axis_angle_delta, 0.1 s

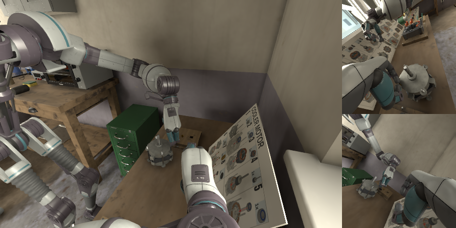R 771 -64 169, -9 56 -82, -14 81 57, 19, tips 24 31 133, 25 86 135, 8 54 93. L 643 148 77, 1 2 -100, -48 88 1, 0, tips 24 -46 133, 27 -71 135, 9 -55 84. Base. Camera 811 -359 535, -27 82 -51, 96 28 -4

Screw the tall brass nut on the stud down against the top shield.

right position: 0.1 0.0 0.0; thumb: 0.0 -0.1 0.0; index: 0.0 0.0 0.0; middle: 0.0 0.1 0.0
left position: 0.1 0.0 -0.2; rotation: -0.03 0.02 -1.00 21.5; thumb: 0.1 -0.6 -0.3; index: 0.1 0.7 -0.3; middle: 0.0 0.0 -0.2
base: 0.0 0.0 0.0
